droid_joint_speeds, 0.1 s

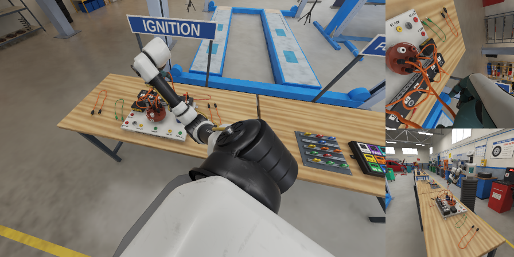R joints 33 24 108 3 -102 -39, 506 -435 345, 3 -65 -76, 93 29 -21, 37, tips 15 11 124, 14 82 125, 6 44 74, -10 40 66, -21 39 60. Torso joints 445. Base. Head -52 55. Camera 37 -62 736, 35 -45 -82, -79 -61 0

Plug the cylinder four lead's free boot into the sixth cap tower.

[0.09, -0.08, 0.01, -0.07, -0.09, -0.05, 0.61, 0.000, 0.000, 0.000, 0.000, 0.000, 0.000, 0.000, 0.000, 0.000, 0.000, 0.000, 0.000, 0.000, 0.000, 0.000, 0.000, 0.000, 0.000, 0.00, 0.00, 0.00]
